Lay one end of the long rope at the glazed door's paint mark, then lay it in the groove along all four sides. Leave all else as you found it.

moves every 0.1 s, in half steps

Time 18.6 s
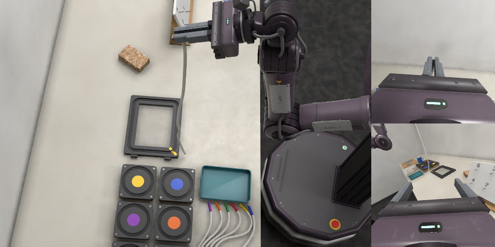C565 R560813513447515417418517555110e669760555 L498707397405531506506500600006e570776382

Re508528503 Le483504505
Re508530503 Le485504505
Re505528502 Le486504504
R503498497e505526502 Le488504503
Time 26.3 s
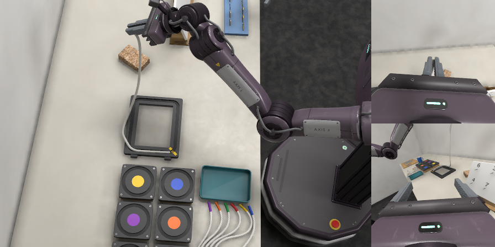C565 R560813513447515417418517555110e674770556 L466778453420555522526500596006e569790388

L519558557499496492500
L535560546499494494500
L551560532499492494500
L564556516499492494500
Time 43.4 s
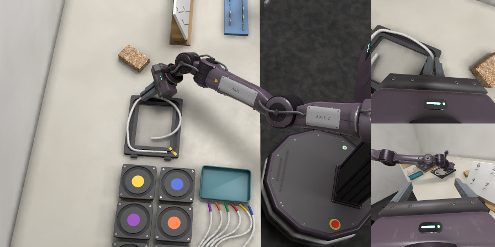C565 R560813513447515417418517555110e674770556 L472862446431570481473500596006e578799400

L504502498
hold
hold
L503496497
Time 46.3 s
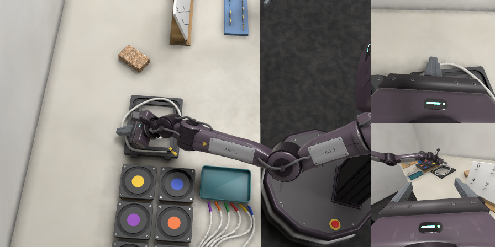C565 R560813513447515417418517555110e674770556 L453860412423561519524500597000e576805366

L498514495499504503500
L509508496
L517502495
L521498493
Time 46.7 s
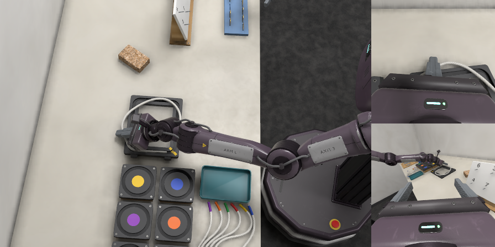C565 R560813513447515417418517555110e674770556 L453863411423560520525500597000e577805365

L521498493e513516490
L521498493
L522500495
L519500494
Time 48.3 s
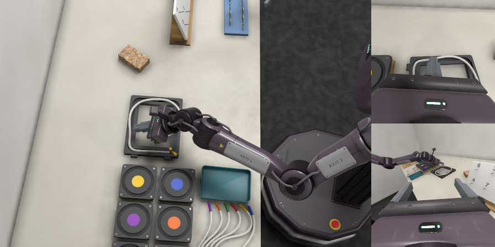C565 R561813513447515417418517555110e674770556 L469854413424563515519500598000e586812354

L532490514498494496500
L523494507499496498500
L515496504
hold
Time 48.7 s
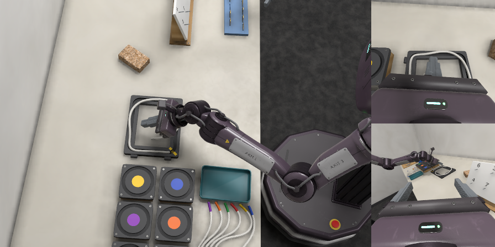C565 R560813513447515417418517555110e674770556 L474852416424564512516500599000e587814353

L504498498
hold
hold
L499500507500504500500
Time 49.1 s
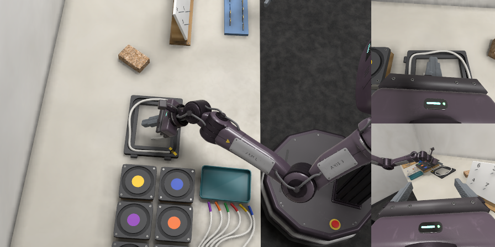C565 R560813513447515417418517555110e674770556 L474852416424564512516500599000e587814353

L497502517501510502500
L495504533501518502500e492500521
L491506548503526503500
L489508559504532505500
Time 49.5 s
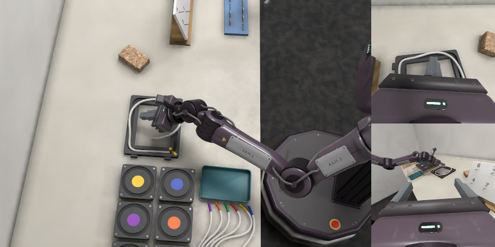C565 R560813513447515417418517555110e674770556 L472854425426562525532499595000e586813356

L490514561502536504500
L490516557502534504500
L491520548502530504500
L496522535502524504500
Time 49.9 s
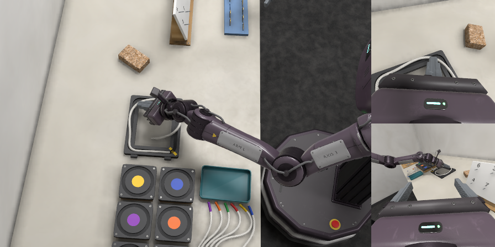C565 R560813513447515417418517555110e674770556 L470858437433560543554500584000e581810363

L499520522503520503500
L501516508503514501500
L501510502501508502500
L500504504
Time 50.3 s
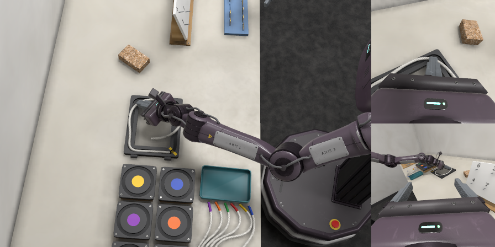C565 R560813513447515417418517555110e674770556 L469862440436559550561500579000e579808366

L498500510
L496498511
L494498511
L494496511
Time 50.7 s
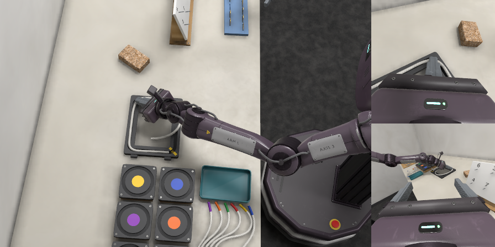C565 R560813513447515417418517555110e674770556 L468862443436559550561500579000e577807370

L496496511
L500492504
L502486499
L501494497
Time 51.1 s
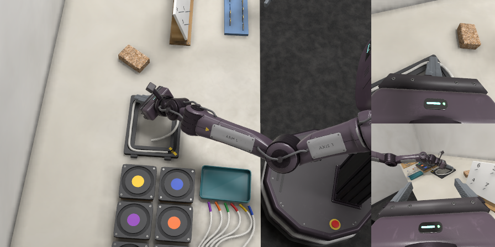C565 R560813513447515417418517555110e674770556 L467861444436559550561500579000e577806371

L501504502
L502510504
L501514502
hold
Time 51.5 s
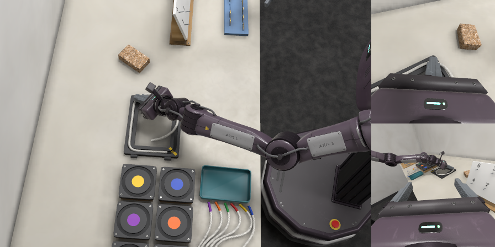C565 R561813513447515417418517555110e674770556 L467861445436558550561500579000e576805373

hold
L505502498498496496500
L515490494498492496500
L536472486498484496500
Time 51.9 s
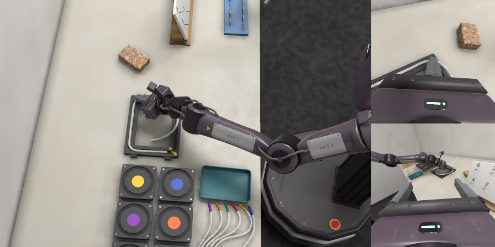C565 R560813513447515417418517555110e674770556 L469861445435560546557499582000e577807371

L559458476497478497500e541540449
L580462469498474496500e551544447
L589472465498470495500
L584482467498470495500
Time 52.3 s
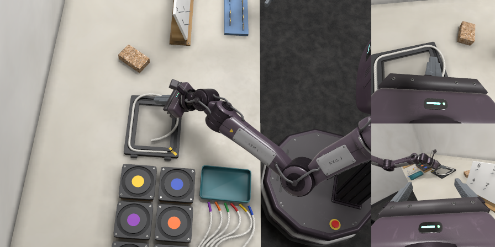C565 R561813513447515417418517555110e674770556 L486853438429563531539499592000e588816358

L576486473498474495500
L562492477498480495500
L548494481498484496500
L535498485499490498500
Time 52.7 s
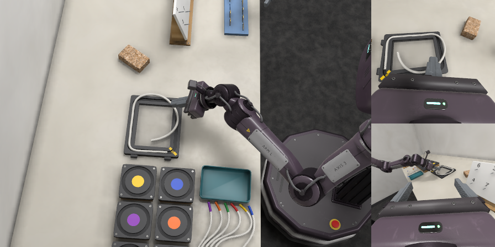C565 R560813513447515417418517555110e674770556 L499851434427566520526499597000e594818351

L522498490499494498500
L508498494500496500500
L504498498
hold
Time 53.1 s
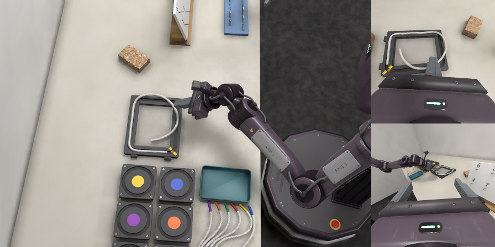C565 R560813513447515417418517555110e674770556 L501851433427566518524500597000e595818350

hold
L495500502500504500500
L485502511500508500500e497504517
L473504523501516502500e490502526
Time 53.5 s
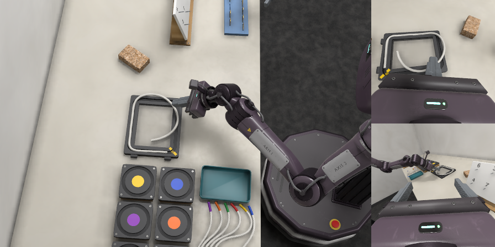C565 R560813513447515417418517555110e674770556 L498852435428566521528500596000e594819351

L462506532502524504500e482496528
L454508540502530504500e473490534
L451510542503532503500
L450512544504532505500
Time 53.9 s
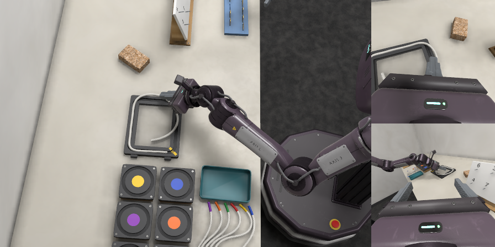C565 R560813513447515417418517555110e674770556 L487855444433563538549499587000e589817358

L450516544502532505500
L456518539502530504500
L464518531503526503500
L475520522503522503500
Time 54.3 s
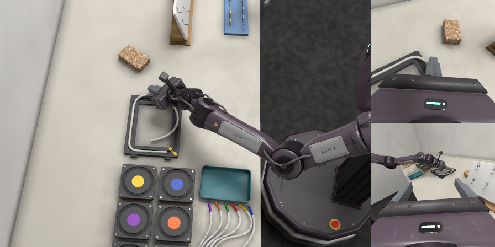C565 R560813513447515417418517555110e674770556 L478859453441561553566499575000e581811368

L484520514502518504500
L493514505501510502500
L499508498500506500500
L500502491
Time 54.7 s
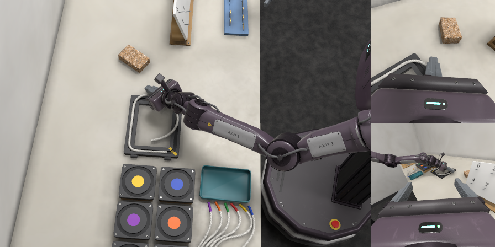C565 R560813513447515417418517555110e674770556 L476862454444560557572500570000e577807373

L498500486
L498498481
L497498479
L497498479
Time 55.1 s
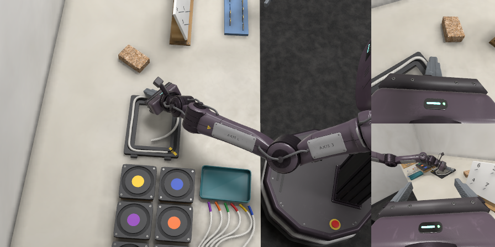C565 R560813513447515417418517555110e674770556 L475862451444560558572500570000e577807371

L497498479
L499498483
L500500485
L501502487
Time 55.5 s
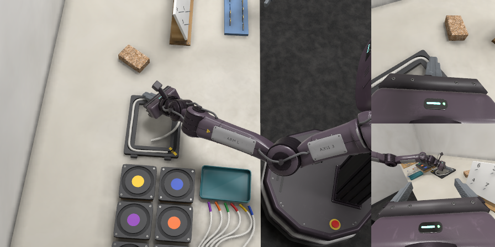C565 R560813513447515417418517555110e674770556 L474863448444560557572500570000e577807369

hold
L502502495
hold
L503496497500496500500
L507488495500492500500
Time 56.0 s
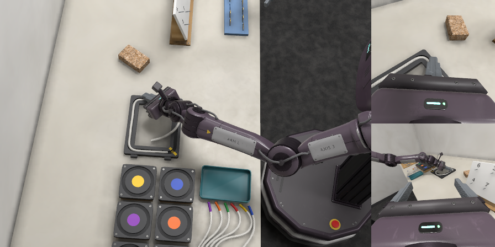C565 R560813513447515417418517555110e674770556 L474863447444560557571500570000e578807369

L520476491499484498500
L534468487499476498500e532532473
L547472482499470498500
L555476480499468498500
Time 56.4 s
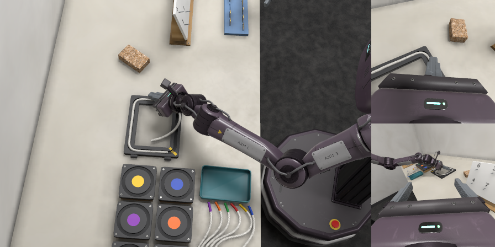C565 R560813513447515417418517555110e674770556 L481857445436561546558499581000e584814362

L557480479499468498500
L556486478498466496500
L558488477498466496500
L558490477499466498500
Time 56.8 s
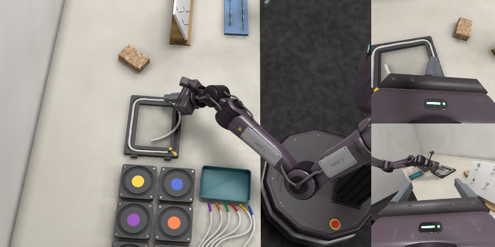C565 R560813513447515417418517555110e674770556 L493854440428563528536499593000e592818355

L558492479499468498500
L558492479498468496500
L554494478497470497500
L545494482497474499500
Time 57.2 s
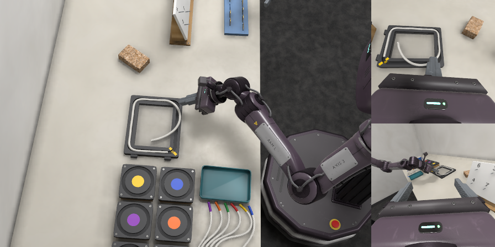C565 R561813513447515417418517555110e674770556 L506852436425565510512499599000e593818352

L535496485499478498500
L527496488499484498500
L520498491499490498500
L512498493500492500500
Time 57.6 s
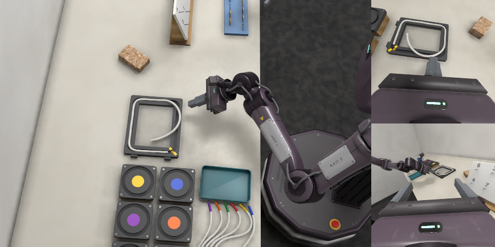C565 R560813513447515417418517555110e674770556 L512852433425566500501500600000e590815351

hold
hold
hold
L496500500499496498500
